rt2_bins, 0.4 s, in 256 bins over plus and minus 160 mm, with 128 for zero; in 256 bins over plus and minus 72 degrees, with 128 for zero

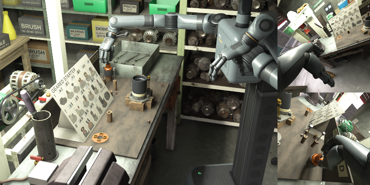R 704 -403 951, 2 2 -100, 60 80 2, 34, tips 17 22 124, 26 72 125, 6 72 125, -13 40 67. L 248 422 1249, 0 1 -100, -100 0 0, 96, tips 17 13 122, 29 -106 123, 6 -107 125, -18 -107 121. Base. Camera 677 1584 1848, -7 -87 -49, -100 8 -1

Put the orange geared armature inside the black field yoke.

0 127 128 113 128 128 128 166 128 128 128 128 128 128 128 128 128 128 128 128 128 128 128 128 128 128 0 128 128 128 128 128 128 128 128 128 128 128 128 128 128 128
